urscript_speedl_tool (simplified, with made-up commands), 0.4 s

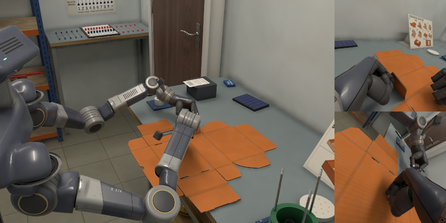R 59 711 1042, 18 97 15, -25 -10 96, 0, tips 21 44 80, 18 47 123, 6 43 74, -10 40 66, -22 39 60. L 99 676 1189, 26 63 -73, -96 17 -21, 0, tips 21 -44 80, 17 -48 125, 6 -43 74, -10 -40 66, -22 -38 60. Base. Camera 727, 0 47 88, 100 0 0

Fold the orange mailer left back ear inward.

right: speedl(in_tool([0.000, 0.000, 0.000, 0.00, 0.00, 0.00]), a=5)
right: rq_move(255)
right: set_thumb([0.000, 0.000, 0.000])
right: set_index([0.000, -0.010, -0.003])
right: set_middle([0.000, 0.000, 0.000])
right: set_ring([0.000, 0.000, 0.000])
right: set_little([0.000, 0.000, 0.000])
left: speedl(in_tool([0.073, -0.025, 0.100, 0.10, -0.63, 0.19]), a=5)
left: rq_move(255)
left: set_thumb([0.000, 0.000, 0.000])
left: set_index([0.000, 0.000, 0.000])
left: set_middle([0.000, 0.000, 0.000])
left: set_ring([0.000, 0.000, 0.000])
left: set_little([0.000, 0.000, 0.000])
set_base([0.000, 0.000, 0.000])
